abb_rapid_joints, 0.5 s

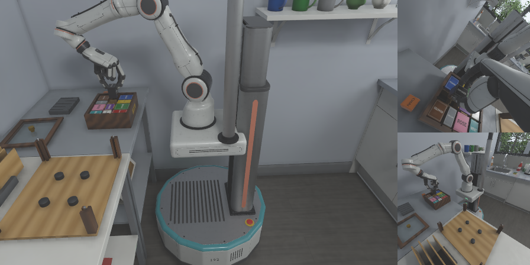R joints 14 21 90 -58 134 116, 471 -151 930, -1 2 -100, -100 -1 1, 31, tips 22 40 176, 34 92 178, 9 93 178, -14 60 80, -31 59 72. Torso joints 394. Base. Camera 100 1063 1441, -3 -83 -55, -100 5 -1
MoveAbsJ [13.8,21.2,89.7,-57.9,134.3,116.0], vmax, fine, tool0;
g_MoveTo 31.3;
Set_thumb [21.7,39.9,176.2];
Set_index [34.2,92.4,178.1];
Set_middle [9.2,92.7,177.9];
Set_ring [-14.2,59.9,79.8];
Set_little [-31.0,59.5,72.0];
Set_torso [393.7];
Set_base [0.0,0.0,0.0];

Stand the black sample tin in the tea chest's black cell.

MoveAbsJ [15.7,23.2,87.2,-59.1,133.4,115.0], vmax, fine, tool0;
g_MoveTo 16.8;
Set_thumb [23.6,62.3,170.2];
Set_index [32.6,81.4,175.1];
Set_middle [8.7,82.5,173.8];
Set_ring [-14.4,60.3,79.5];
Set_little [-30.5,59.5,71.9];
Set_base [-0.1,0.1,0.0];
